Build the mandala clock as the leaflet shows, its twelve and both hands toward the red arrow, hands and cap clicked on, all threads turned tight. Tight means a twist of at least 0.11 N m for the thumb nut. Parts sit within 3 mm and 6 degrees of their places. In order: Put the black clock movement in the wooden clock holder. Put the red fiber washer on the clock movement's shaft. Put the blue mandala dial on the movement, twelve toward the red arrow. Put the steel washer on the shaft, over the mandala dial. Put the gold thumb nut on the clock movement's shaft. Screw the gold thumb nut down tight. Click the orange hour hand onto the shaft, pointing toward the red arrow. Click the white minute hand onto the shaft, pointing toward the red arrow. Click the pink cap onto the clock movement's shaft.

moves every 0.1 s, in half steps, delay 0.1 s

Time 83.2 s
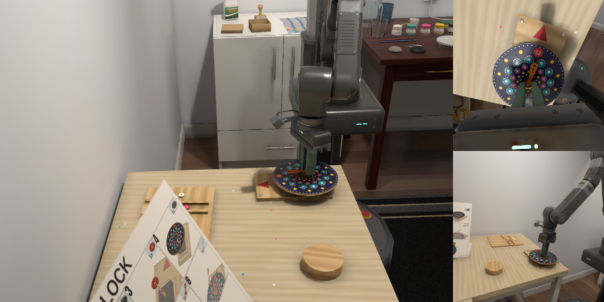C531 R546662490500600500463500593012e574524531

R503502501500500500514
hold
hold
hold
hold
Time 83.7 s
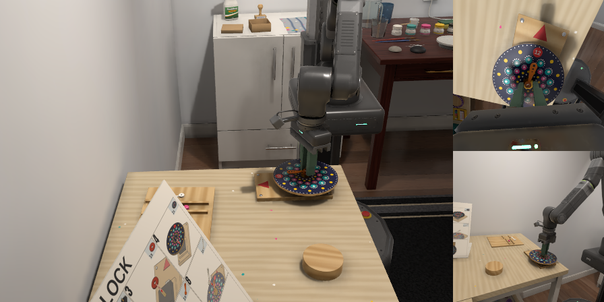C531 R546662490500600500463500593026e574524531

hold
R503496503
R501476502
R496454501
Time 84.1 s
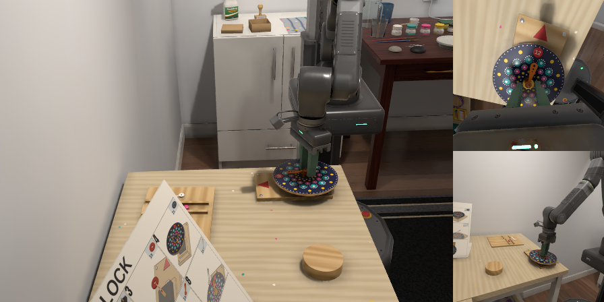C531 R546661490500600500463500593026e574524531

R478452500
R454464496
R422488491
R397508487500498500500
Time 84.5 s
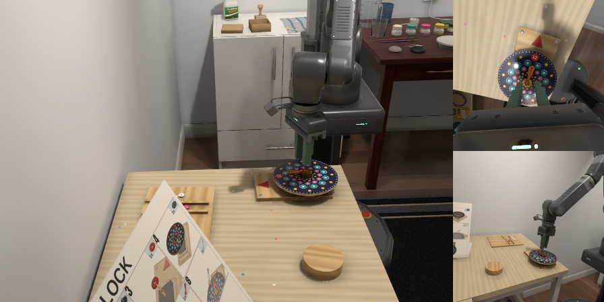C531 R540652489500600500463500593026e573520537

R382520487501496502500
R375520487
R375518487498498501500
R375518487498496501500
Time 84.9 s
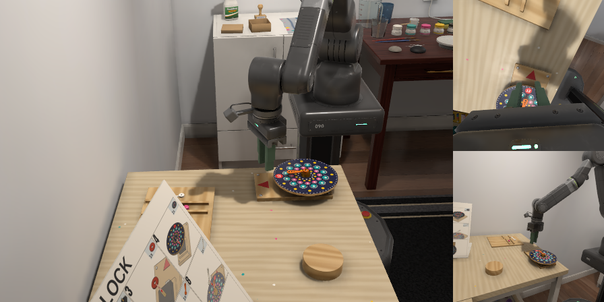C531 R516655486500600501462500592026e559526532

R375518485
R375518487501496502500
R378518488
R384518488
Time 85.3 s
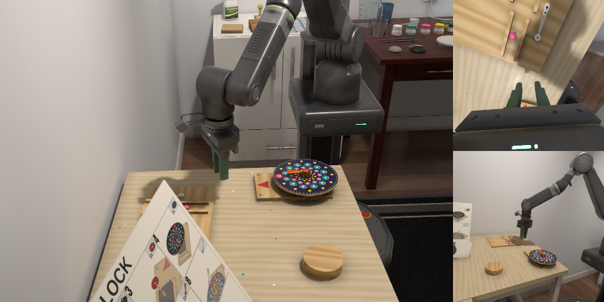C531 R489659483501600500459500591026e543537528

R411514491
R440508495499498503500
R473504497
R494502500
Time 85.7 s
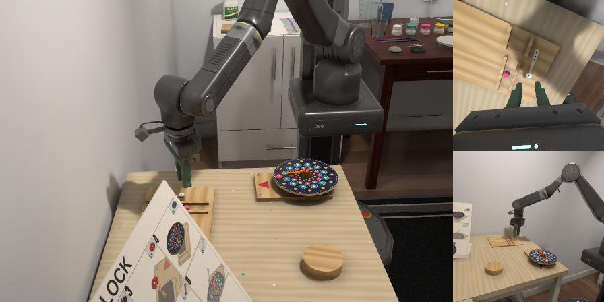C531 R469661480500600500458500591026e532547526

hold
R503500501500500500500
R503500501
hold
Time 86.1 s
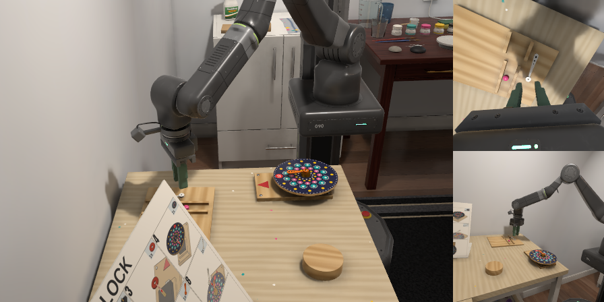C531 R467662480500600500458500591026e531548526

R503502503
R505516502500502500500
R504532500
R504536500500502500500
R503530501
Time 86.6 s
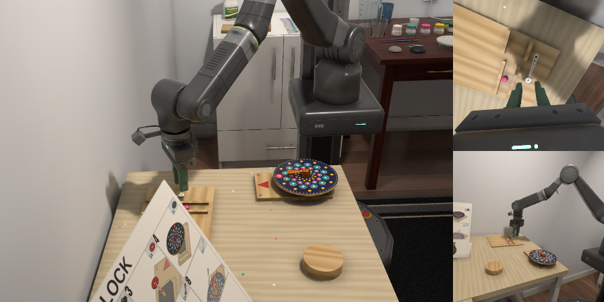C531 R468666480500600500459500591026e530550524

R503522503
R503520503
R503514503
hold
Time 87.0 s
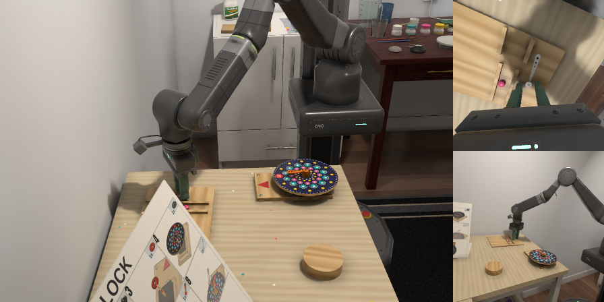C531 R468670480500600500459500591026e529552523

hold
R503500501500500500474
hold
hold
hold
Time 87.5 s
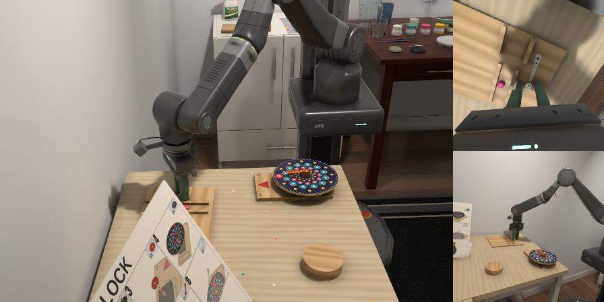C531 R468671480500600500459500591012e529552523

hold
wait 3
R503474501
R507448502
R523436504
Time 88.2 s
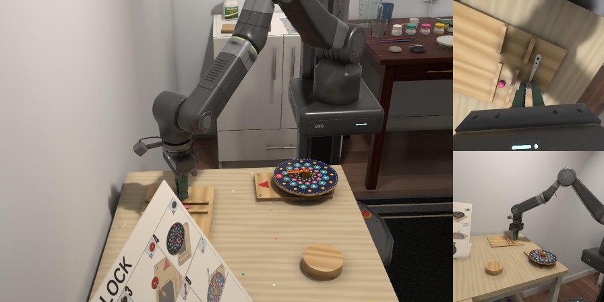C531 R468669480500600500459500591012e529551524

R546446508
R576460510500502500500
R603476513
R621484514500502500500
